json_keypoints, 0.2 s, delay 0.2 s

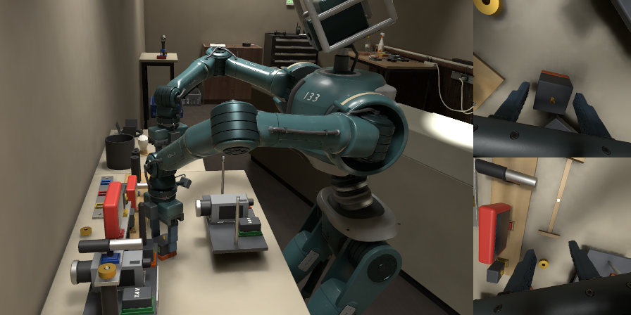R 461 -180 145, -1 2 -100, -88 -47 0, 50. L 482 77 42, 0 0 -100, -54 84 0, 66. Base. Camera 480 1034 628, -17 -92 -35, -99 17 4
{"right": {"points": [461.7, -181.7, 265.0, 491.6, -163.3, 145.0, 430.0, -195.7, 144.9]}, "left": {"points": [482.2, 76.8, 161.6, 459.1, 113.5, 41.7, 505.5, 40.6, 41.5]}, "base": [0.0, 0.0, 0.000]}

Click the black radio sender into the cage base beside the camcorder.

{"left": {"points": [481.9, 76.6, 150.8, 459.1, 113.6, 30.8, 504.9, 40.3, 30.7]}, "base": [-0.2, 0.0, 0.000]}
